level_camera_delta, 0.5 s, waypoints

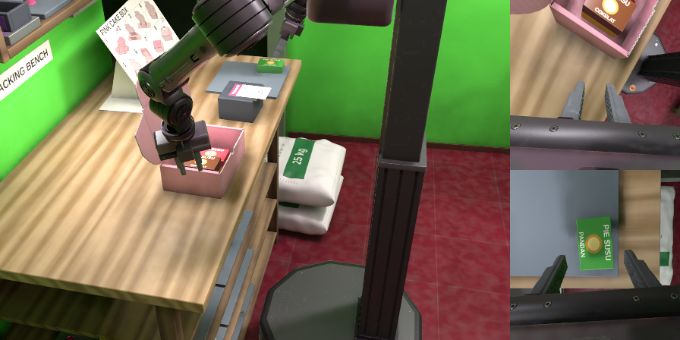R 66 791 1851, -40 91 6, 16 0 99, 76. L -158 733 1064, 8 94 33, 97 -14 18, 27. Base. Camera 1710, -1 57 82, 100 2 0

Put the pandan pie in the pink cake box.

R472556505501501500500 L500500500500500500500 B500500500
